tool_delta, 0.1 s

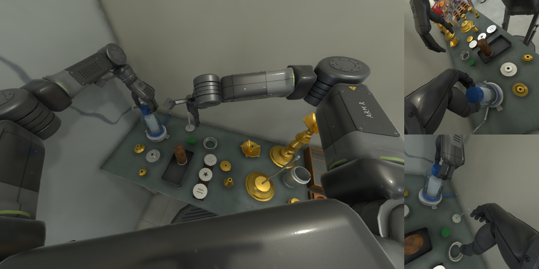R -34 418 385, 0 100 0, -33 0 94, 76, tips 15 1 124, 21 92 126, 4 92 126, -13 93 121, -28 93 108. L -262 443 458, -21 97 7, -93 -22 28, 37, tips 15 -21 124, 23 -73 125, 6 -72 125, -10 -42 56, -22 -41 51. Base. Head -8 55. Camera 648, 0 82 57, 100 0 0

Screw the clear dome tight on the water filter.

R500500500500500500501t500500500i500500500m500500500r500499500l500502500 L501500500499487561486t501484497i499509498m500508498r500500500l500500500 B500500500 E501500
